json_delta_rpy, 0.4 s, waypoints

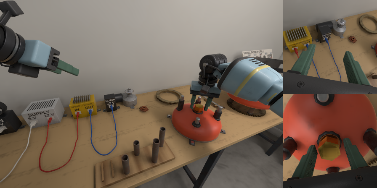R 680 -279 110, 0 0 -100, 31 95 0, 51. L 577 226 324, 76 -21 -61, -26 -97 1, 54. Base. Camera 245 -1 435, 86 -1 -50, -1 -100 0

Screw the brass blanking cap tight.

{"right": {"position": {"x": -0.4, "y": 0.3, "z": -0.1}, "rotation": {"roll": 0.0, "pitch": 0.0, "yaw": 0.1}, "grip": 0.10}, "left": {"position": {"x": -0.8, "y": -0.3, "z": 0.2}}, "base": {"forward": 0.1, "left": 0.3, "turn_left": 0.0}}
